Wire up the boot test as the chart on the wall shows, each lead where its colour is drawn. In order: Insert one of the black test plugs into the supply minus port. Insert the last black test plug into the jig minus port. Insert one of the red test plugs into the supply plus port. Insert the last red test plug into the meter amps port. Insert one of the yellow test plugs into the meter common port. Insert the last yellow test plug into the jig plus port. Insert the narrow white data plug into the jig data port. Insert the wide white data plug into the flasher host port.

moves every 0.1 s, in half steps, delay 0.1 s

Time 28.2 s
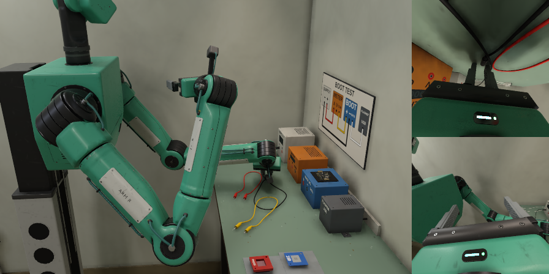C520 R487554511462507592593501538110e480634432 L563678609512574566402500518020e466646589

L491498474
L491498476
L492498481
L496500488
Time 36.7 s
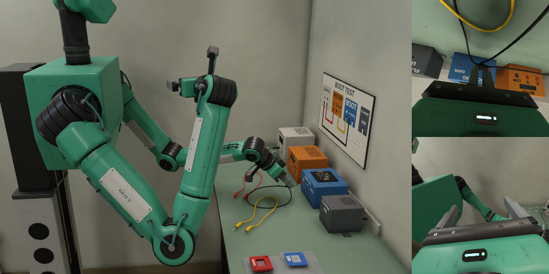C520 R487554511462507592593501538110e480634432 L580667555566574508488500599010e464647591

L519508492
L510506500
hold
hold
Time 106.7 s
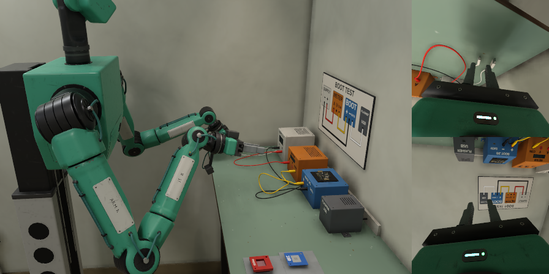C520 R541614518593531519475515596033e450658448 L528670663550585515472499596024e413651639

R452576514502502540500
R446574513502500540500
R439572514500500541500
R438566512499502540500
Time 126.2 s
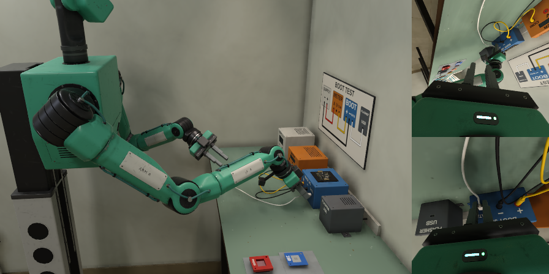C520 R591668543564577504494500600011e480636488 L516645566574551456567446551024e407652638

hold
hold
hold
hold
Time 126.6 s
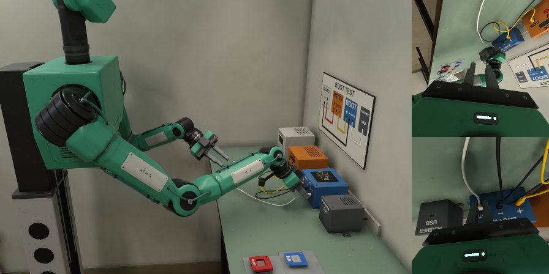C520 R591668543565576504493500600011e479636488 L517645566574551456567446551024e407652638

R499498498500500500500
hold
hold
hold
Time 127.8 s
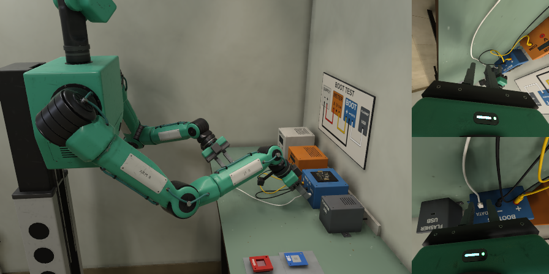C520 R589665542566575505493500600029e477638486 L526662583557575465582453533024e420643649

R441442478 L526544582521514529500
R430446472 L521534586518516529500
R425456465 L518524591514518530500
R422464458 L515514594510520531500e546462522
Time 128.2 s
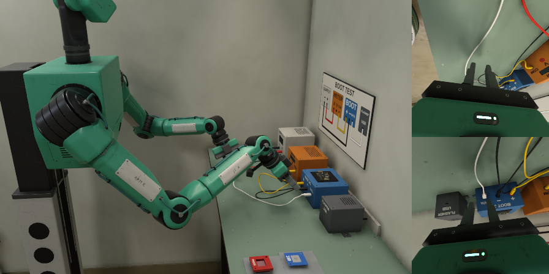C520 R576654537566575505492499600029e470646481 L531669601535589470593469518024e429633657

R422468458 L511502592504522530500e544464516
R430474462 L504488590498522530500e543464514
R439478467 L501480590492524528500
R455484477 L497484582486524524500
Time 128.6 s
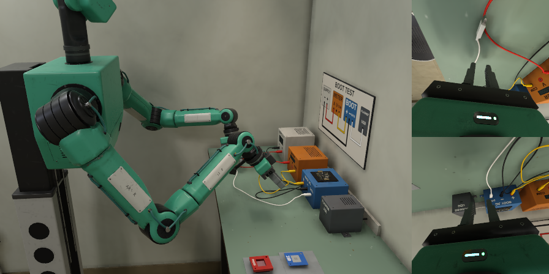C520 R561648529566575506492499600029e462652475 L533668620510593464599490502024e437626661

R469488484 L495492576482524520500
R484494490 L494504562481522515500
L492510548482518510500
L494512531487514506500
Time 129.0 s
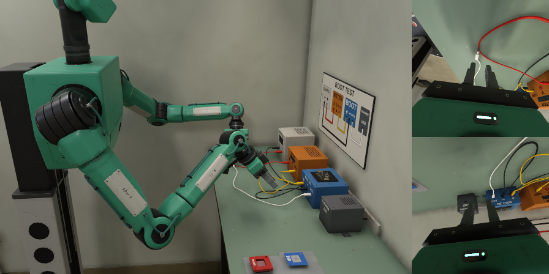C520 R557647527566575505492500600029e460654473 L532668634493587451599500487024e443622661

L495510519491508502500
L495504509496504501500
hold
hold
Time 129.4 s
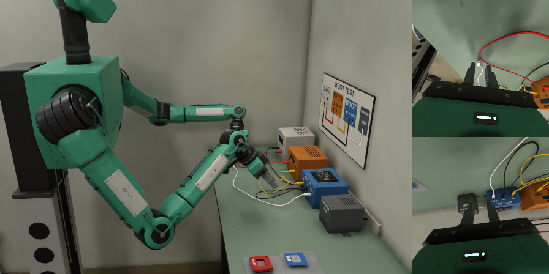C520 R557647527566575505492500600029e460654473 L531670637490584447598501483024e444622660

hold
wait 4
L494512492502498499500
L488526489502494499500
L490530490
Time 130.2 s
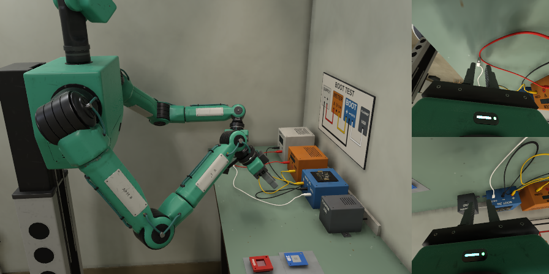C520 R557647527566575505492500600029e460654473 L531672636491585448599500484024e442623660

L495524497
L497516497
L497508497
hold
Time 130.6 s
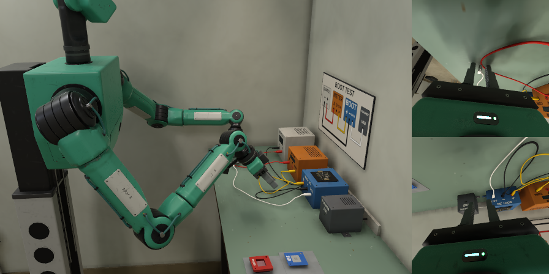C520 R557647527566575505492500600029e460654473 L530676636492585448599500485024e442624660

hold
L499498498500500500476
hold
hold
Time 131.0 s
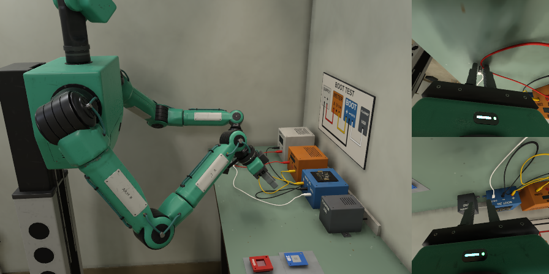C520 R557647527566575505492500600029e460654473 L530677636492585448599501485008e442624659

hold
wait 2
R492496496507496502504 L499474493
R485492494514492504500 L501450486500502497500
R478490492522488505500e485508479 L507434464492510491500
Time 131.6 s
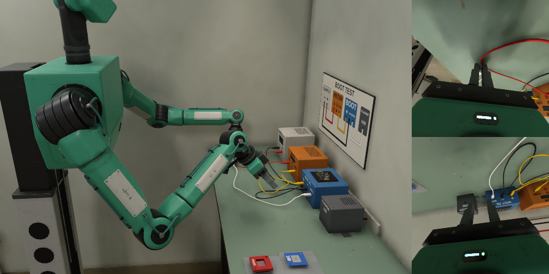C520 R556647527564576510490495599033e458654472 L530672635492585448599500485007e442623660

R472488492529484507500 L511436437485520484500
R470488491532482508500 L516450415481526480500
R467488491530482509500 L518466405481528480500
R468486492530482509500 L520476401481526480500
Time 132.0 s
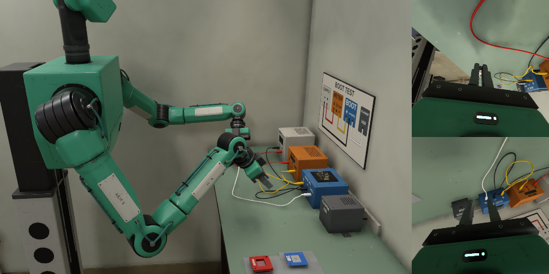C520 R550644526558574534479474594033e453657467 L533662619493579439594485469007e445625657

R467486494530482509500 L520480401482526478500
R468490495531482506500 L518482402482526478500
R467494498529482507500 L517482401481526480500
R478500505526484507500 L517482401482526481500
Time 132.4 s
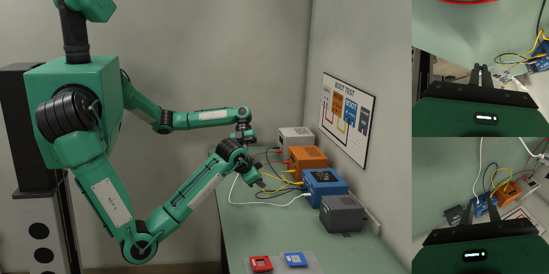C520 R544642525548568556469453583033e448660464 L538659599492571430583466456007e451630648

R490506513523488507500 L519482400481526480500
R500512518515492503500 L518482402482526478500
R505514516507496502500 L516484402482526478500
R503510510 L516482402482526478500
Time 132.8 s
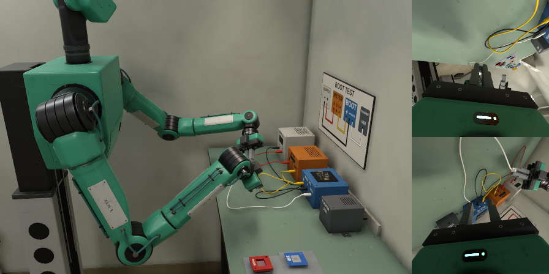C520 R543645528541562567466443574033e446660465 L542656579488563423567448447007e459633637

L516482402482526481500
L516482402482526481500
L515482405484526480500
L515484405482526478500
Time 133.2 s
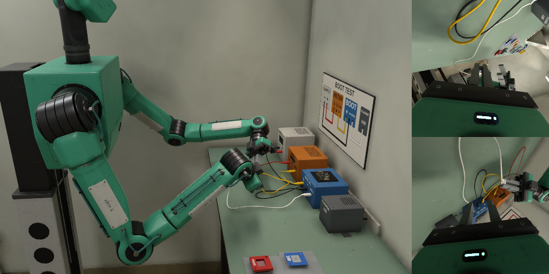C520 R544645529541562567466443574033e446660465 L546653559481555418548433444007e467634624

L515484408482526478500
L513486417485522481500
L510486430487518485500
L507490448490514490500
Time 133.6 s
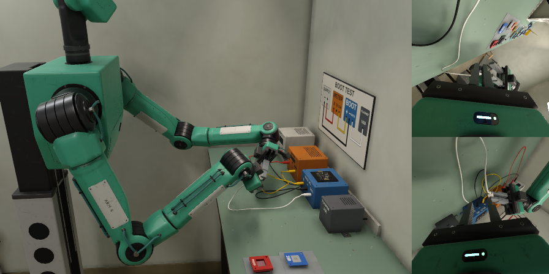C520 R544645529541562567466443574033e446660465 L550650541474548416528421446007e475633611

L503492466494508492500
L502496483497504497500
hold
L497498500500500500500
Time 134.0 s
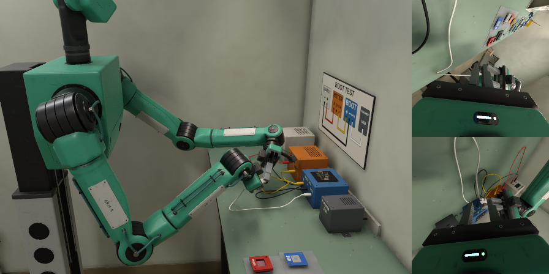C520 R544645529541562567466443574033e446660465 L550650537471546416524418447007e477631607

L497498500
hold
hold
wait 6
R502500512498502504500
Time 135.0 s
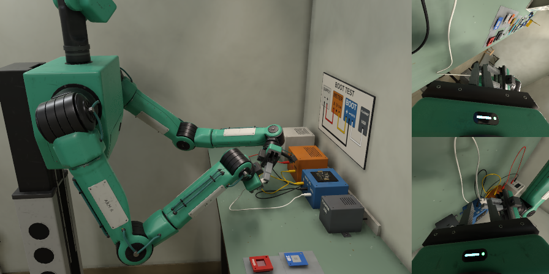C520 R544645529541562567466443574033e446660465 L550650537472546416524418447007e477631607

R503504523496502508500
R506510526
R509516521
R506514513498500501500
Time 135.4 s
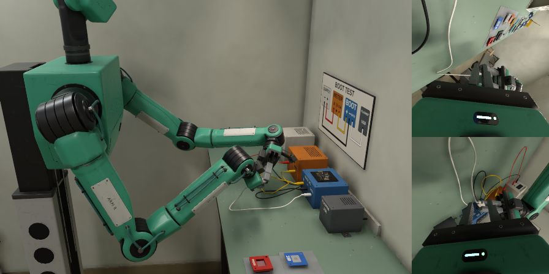C520 R545648534539565565469443576033e448659469 L550650537472546416524418447007e477631607

R502506506
R500500503500500500500
hold
R499498498
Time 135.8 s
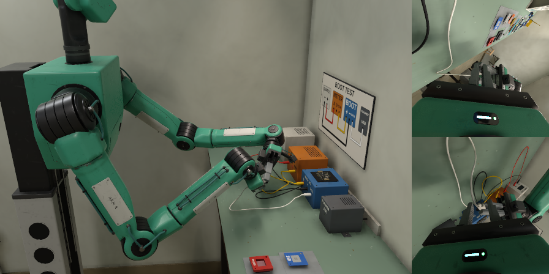C520 R546649535539565565469443576033e449659469 L550650537472546416524418447007e477631607

R499498498500500500467
hold
R497498500
hold
hold
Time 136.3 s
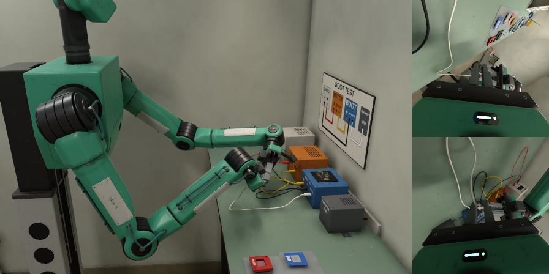C520 R546649535539565565468443576015e449659469 L550650537471546416524418447007e477631607

hold
L498498501500498497518
hold
hold
L499498498500500500500
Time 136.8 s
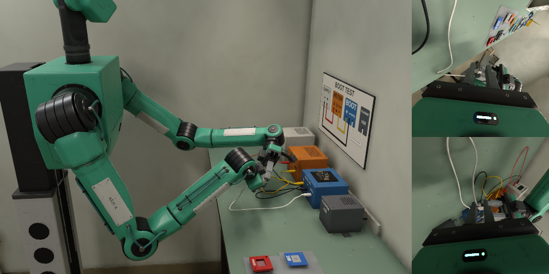C520 R546649534539565565469443576015e449659469 L550650537472546416523418447025e477632608

hold
hold
L500492510
L504480530
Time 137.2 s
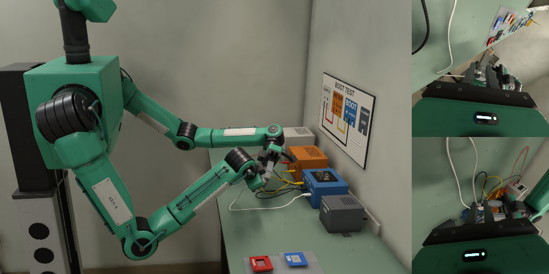C520 R546649534539565565469443576015e449659469 L551650537472546416523418447025e477631608

L503472544500494503500
L490472547499484508500e479508543
R505502493496502498500 L473478537497476513500e460526548
R520510484489506496500 L463484525495472517500
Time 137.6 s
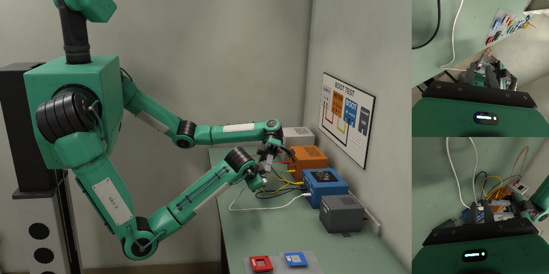C520 R546649534539565565469443576015e449659469 L550645546477545414530419450025e472633616

R540520470482510494500 L459490510494470518500
R556528457475514492500 L458494503495468517500
R563534451471516490500 L458498499495468517500
R565534450470518488500 L456500497495468517500
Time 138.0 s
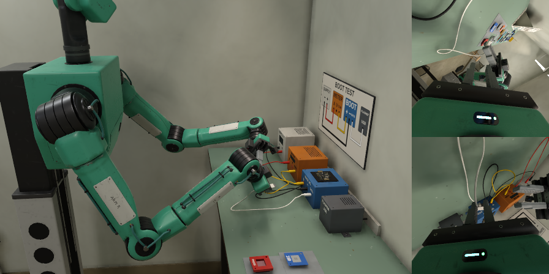C520 R556654528547572551473456586015e454657466 L542643548492541409550423461025e458642623

R565532450470518488500 L459498497495470517500
R565532450468518490500 L462498498496474514500
R566532451468516490500 L467500498496482511500
R569532454470516488500 L472502497498490507500
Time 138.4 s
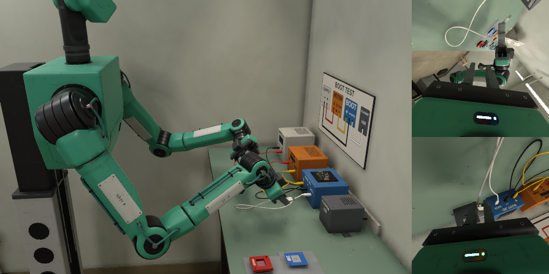C520 R570661518558577528482478596015e461654465 L534644547506538408565429475025e445648626

R562530462471516490500 L477500498
R550526472478514492500
R537518485485508494500
R528514493492504496500
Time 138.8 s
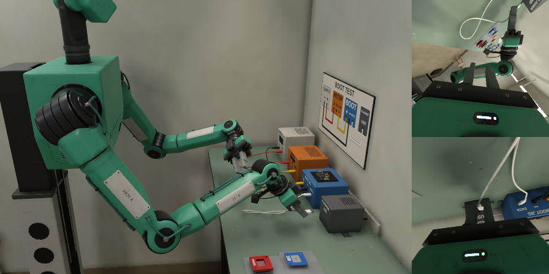C520 R583668511564576508492497600015e467650466 L530644547508538408567430477025e443649627

R517508499
hold
R499498498
hold
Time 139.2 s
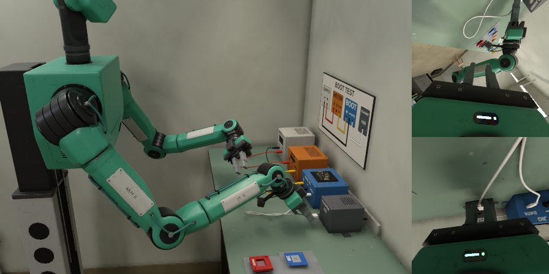C520 R586670510565575505493500600015e468649467 L531644547508538408567430477025e443649627

hold
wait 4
R502498499
R505496496
R509496495
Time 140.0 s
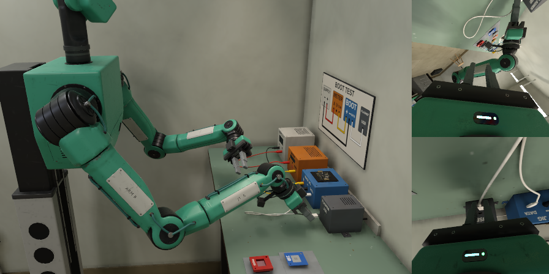C520 R586670510565576505493500600015e469649467 L530644547508538408567430477025e443649627

R511496494
R509496495
R508496494
R508496494
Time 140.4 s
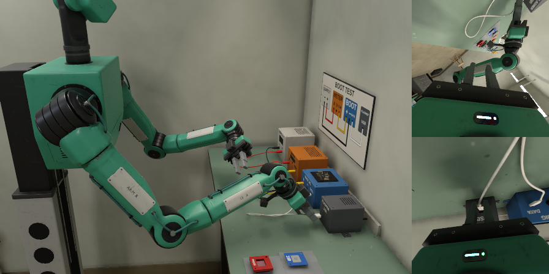C520 R589669509565576505492500600015e471647467 L531644547508538408567430477025e443649627

R509496495501500502500
R515496496
R519496495
R523496497
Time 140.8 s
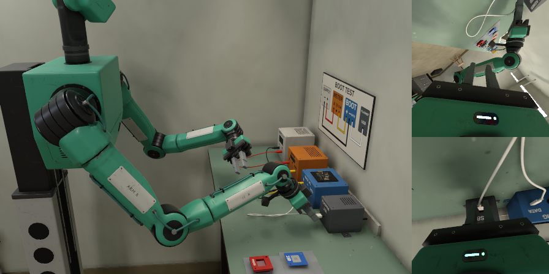C520 R589669509563577506492499600015e472646467 L530644547508538408567430477025e443649627

R527496496
R502502499500500500500
R503500495499500496500
hold
